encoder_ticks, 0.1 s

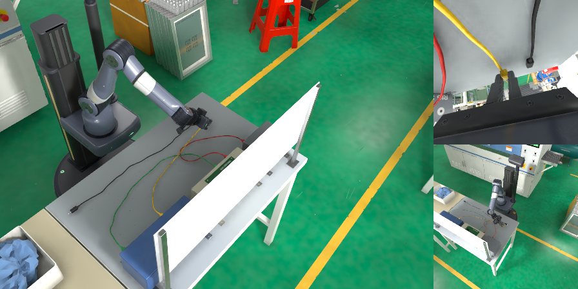R joints -15 34 87 57 58 -105, 498 281 33, 2 74 -67, -100 3 1, 12. Torso joints 309. Base. Camera 1277 -707 1345, -38 53 -76, 76 64 6
1878,2432,3043,2693,2711,859,12,309,0,0,2048

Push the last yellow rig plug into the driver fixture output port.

1907,2377,3068,2686,2680,922,0,309,0,0,2048
